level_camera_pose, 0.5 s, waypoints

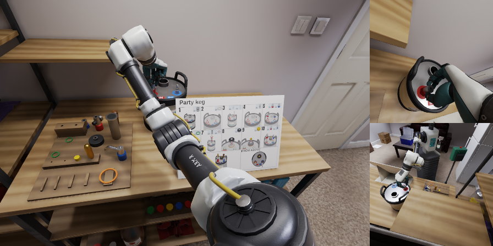R -106 372 662, -1 100 0, 32 0 95, 14, tips 14 32 124, 23 62 125, 6 60 124, -9 41 58, -21 40 53. Base. Head -56 38. Camera 609, 5 65 76, 100 -7 0
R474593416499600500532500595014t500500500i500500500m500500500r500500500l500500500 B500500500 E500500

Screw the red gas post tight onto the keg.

R473593416500600499565500576013t500499500i500501500m500502500r500500499
